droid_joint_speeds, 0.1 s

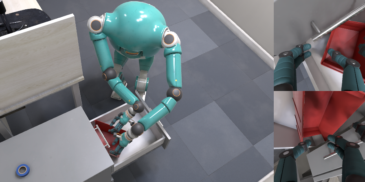R joints 83 -8 -32 57 -33 -106 38, 596 1 165, 44 -59 -68, 90 25 37, 43, tips 0 -31 146, 12 29 147, -12 29 147. L joints 99 43 -64 60 -91 47 -142, 726 51 175, 28 -50 -82, -96 -19 -21, 44, tips 0 31 145, 12 -30 146, -12 -30 146. Torso joints 175. Camera 1303 202 1711, -55 -6 -83, -23 97 8

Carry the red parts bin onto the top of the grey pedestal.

[-0.05, 0.02, 0.07, 0.12, 0.05, -0.06, 0.00, 0.66, 0.000, 0.026, 0.000, 0.000, -0.027, 0.000, 0.000, -0.027, 0.000, -0.02, 0.00, 0.01, 0.01, 0.00, -0.03, -0.06, 0.66, 0.000, -0.027, 0.000, 0.000, 0.022, 0.000, 0.000, 0.022, 0.000, 0.000]
